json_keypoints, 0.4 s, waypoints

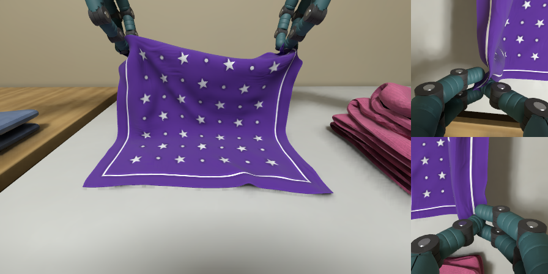R 516 -138 165, 7 24 -97, 100 -1 7, 0, tips 0 -3 143, 12 3 146, -12 2 147. L 526 140 163, 9 -18 -98, -100 -1 -9, 0, tips 0 8 144, 12 -3 147, -12 -2 146. Base. Head 0 31. Camera 191 0 179, 85 0 -52, 0 -100 0
{"right": {"points": [508.2, -167.4, 280.7, 506.3, -138.2, 163.9, 526.2, -138.3, 165.2], "thumb": [0.0, -2.9, 143.4], "index": [11.5, 3.4, 146.0], "middle": [-11.5, 2.1, 146.6]}, "left": {"points": [515.3, 161.6, 280.8, 516.1, 139.9, 162.4, 536.0, 140.2, 164.2], "thumb": [0.0, 7.7, 144.1], "index": [11.5, -2.7, 146.7], "middle": [-11.5, -2.4, 146.1]}, "base": [0.0, 0.0, 0.000], "head": [0.001, 0.549]}

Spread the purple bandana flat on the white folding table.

{"right": {"points": [510.3, -167.2, 275.4, 508.5, -138.0, 158.6, 528.4, -138.2, 159.9], "thumb": [0.0, 21.8, 127.1], "index": [11.5, -18.2, 133.4], "middle": [-11.5, -20.6, 132.7]}, "left": {"points": [517.7, 161.7, 275.5, 518.4, 140.1, 157.0, 538.3, 140.4, 158.8], "thumb": [0.0, -18.8, 127.4], "index": [11.5, 21.2, 132.9], "middle": [-11.5, 18.9, 133.6]}, "base": [0.1, -0.2, 0.000]}
